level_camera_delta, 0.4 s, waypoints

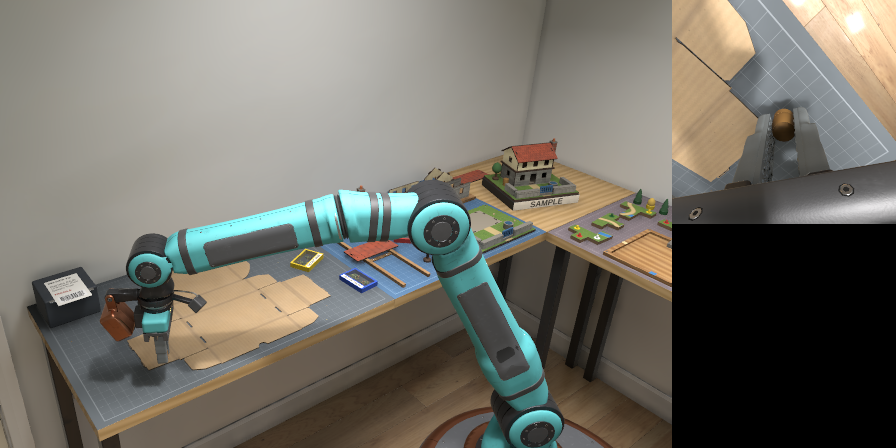R -335 877 1058, 0 100 0, 12 0 -99, 18. Base. Camera 942, 1 47 88, 100 -3 0

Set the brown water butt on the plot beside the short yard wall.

R617488603500500500493 B500500500
